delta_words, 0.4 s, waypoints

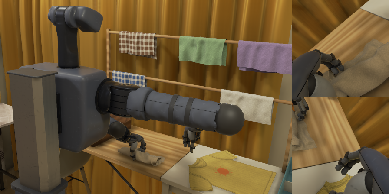R 216 568 1171, 0 100 0, -20 0 98, 40, tips 15 19 124, 24 74 125, 6 74 125, -10 40 66, -21 39 60. L -15 658 1264, 12 98 17, -54 21 -81, 56, tips 15 -12 124, 24 -83 126, 7 -83 125, -10 -40 66, -21 -39 59. Base. Camera 680, 1 28 96, 100 -4 0

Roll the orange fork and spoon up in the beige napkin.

R right 0 tipaway 0 open 1t500500500i500500500m500500500r500500499l500500500 L down 2 close 28t501480497i499512499m499511498r500500497l501500497 B500500500
